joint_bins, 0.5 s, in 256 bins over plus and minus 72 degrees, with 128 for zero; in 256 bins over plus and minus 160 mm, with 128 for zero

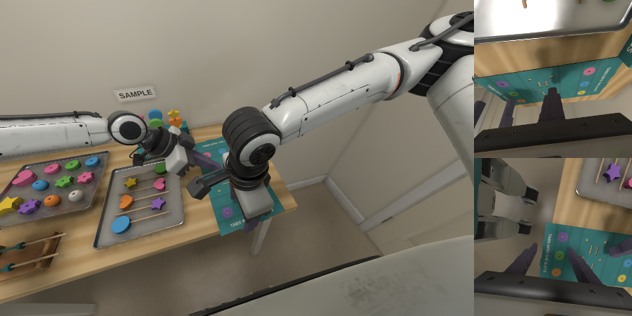R joints 105 28 -103 129 93 -77 2, 317 -76 47, 6 1 -100, 99 12 6, 80. L joints 98 30 -111 99 113 -35 152, 475 -38 46, 7 -64 -77, 99 11 0, 0. Torso joints 337. Base. Camera 146 -20 445, 65 -17 -74, -25 -97 0

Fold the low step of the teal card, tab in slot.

124 126 121 126 120 133 129 160 123 126 126 126 125 132 127 0 127 128 128 128
